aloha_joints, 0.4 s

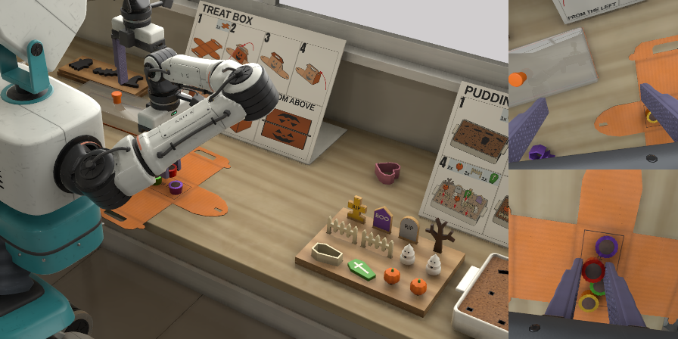R joints 123 33 -108 123 -66 77 -10, 333 -106 45, 0 -1 -100, -100 -6 0, 30. L joints 111 24 -85 92 -70 103 -109, 433 81 145, 0 0 -100, 0 -100 0, 128. Torso joints 221. Base. Camera -741 -1285 1111, 63 54 -56, 65 -76 0
[1.935, 0.422, -1.478, 1.608, -1.222, 1.792, -1.899, 1.00, 2.139, 0.575, -1.885, 2.153, -1.160, 1.341, -0.181, 0.23, 0.221, 0.000, 0.000, 0.000]

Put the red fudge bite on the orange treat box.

[1.935, 0.423, -1.478, 1.609, -1.222, 1.791, -1.899, 1.00, 2.089, 0.565, -1.921, 2.179, -1.233, 1.290, -0.147, 0.21, 0.221, 0.000, 0.000, 0.000]
